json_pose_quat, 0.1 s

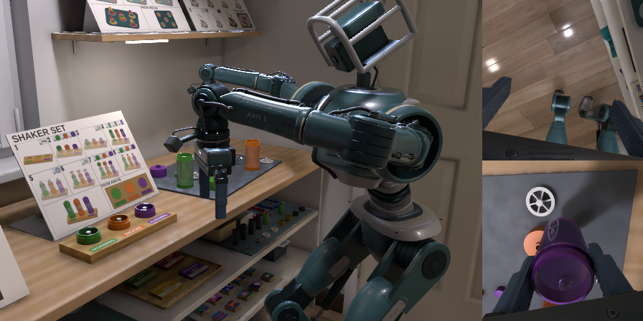R 252 -726 152, 0 -1 -100, -58 -82 1, 57. L 502 212 199, 0 0 -100, 0 -100 0, 110. Base. Camera 752 1104 558, -32 -91 -28, -95 33 1
{"right": {"position": [0.252, -0.726, 0.152], "rotation": [0.004, 0.953, -0.303, -0.001], "gripper": 0.057}, "left": {"position": [0.502, 0.212, 0.199], "rotation": [0.000, -1.000, 0.000, 0.000], "gripper": 0.110}, "base": [0.000, 0.000, 0.000]}

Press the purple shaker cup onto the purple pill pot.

{"right": {"position": [0.279, -0.682, 0.171], "rotation": [0.001, 0.953, -0.303, -0.001], "gripper": 0.047}}
